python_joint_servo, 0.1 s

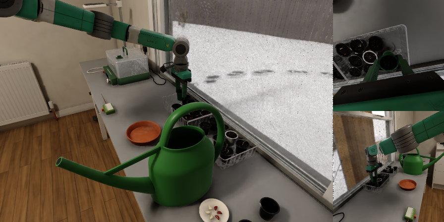R joints -31 68 94 61 -72 -75 -32, 600 -11 896, 1 0 -100, 0 100 0, 50. Torso joints 440. Camera 142 -794 1375, 36 76 -54, 89 -45 -3
arm.servo_j([-0.544, 1.182, 1.647, 1.057, -1.257, -1.311, -0.566])
arm.gripper.move(0.050)
torso.move(0.440)

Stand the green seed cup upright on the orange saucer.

arm.servo_j([-0.611, 1.246, 1.659, 1.233, -1.289, -1.381, -0.661])
arm.gripper.move(0.048)
